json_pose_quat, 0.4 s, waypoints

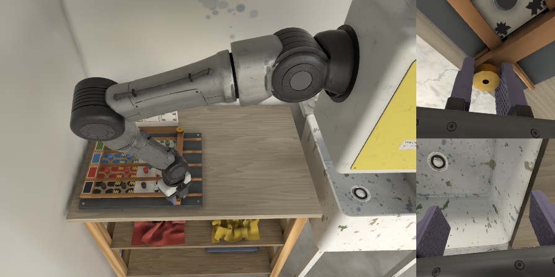R 221 -185 1028, -2 13 -99, -24 96 13, 94. L 130 483 873, 0 0 -100, 66 -75 0, 27. Base. Camera -408 394 1743, 67 -2 -74, -2 -100 0
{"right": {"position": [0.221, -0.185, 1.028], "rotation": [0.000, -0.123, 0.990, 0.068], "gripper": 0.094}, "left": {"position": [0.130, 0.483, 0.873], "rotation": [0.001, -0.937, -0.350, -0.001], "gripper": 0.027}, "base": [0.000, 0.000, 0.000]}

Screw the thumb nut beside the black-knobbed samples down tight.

{"left": {"position": [0.130, 0.484, 0.873], "rotation": [0.000, -0.997, 0.077, -0.001], "gripper": 0.042}}
